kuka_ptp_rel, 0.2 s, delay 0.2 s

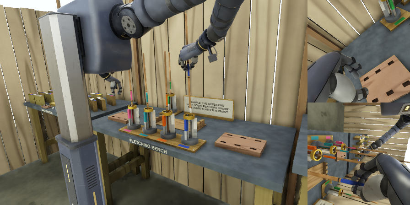R joints 27 102 -46 132 152 -40 -149, 360 -233 1152, 63 43 -64, -56 83 1, 3, tips 14 37 125, 24 56 125, 6 54 125, -10 43 57, -21 41 52. L joints 21 92 -63 123 20 -35 77, 392 404 966, 1 1 -100, -100 -6 -1, 28, tips 15 -25 125, 24 -68 126, 6 -69 126, -10 -40 66, -22 -39 60. Torso joints 843. Base. Camera -421 -744 1221, 70 67 -24, 68 -73 -6

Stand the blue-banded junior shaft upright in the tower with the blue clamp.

R: PTP_REL {A1 3.05, A2 -1.74, A3 -4.90, A4 -0.70, A5 -2.22, A6 0.32, A7 -0.27}
R: GRIP(0.0)
L: PTP_REL {A1 0.05, A2 -0.05, A3 0.06, A4 0.05, A5 0.16, A6 -0.15, A7 -0.15}
L: GRIP(28.0)
